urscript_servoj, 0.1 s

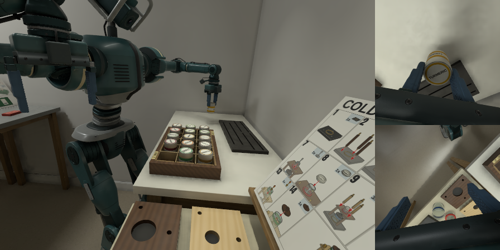R joints 116 93 -85 133 -68 114 -120, 258 -361 263, -1 0 -100, 26 97 0, 110. L joints 84 98 -85 112 90 -88 -9, 325 485 130, 0 0 -100, 40 92 0, 48. Torso joints 427. Base. Camera 649 -575 347, -39 86 -32, 90 43 5
servoj([2.0254, 1.6207, -1.4778, 2.3242, -1.1870, 1.9816, -2.0965]) # right
rq_move(0) # right
servoj([1.4657, 1.7034, -1.4887, 1.9507, 1.5746, -1.5420, -0.1584]) # left
rq_move(144) # left
set_torso([0.427])
set_base([0.000, 0.000, 0.0000])

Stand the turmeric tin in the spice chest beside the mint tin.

servoj([2.0264, 1.6206, -1.4786, 2.3242, -1.1871, 1.9816, -2.0964]) # right
servoj([1.4807, 1.6536, -1.4310, 2.0450, 1.6006, -1.6123, -0.0141]) # left
rq_move(163) # left
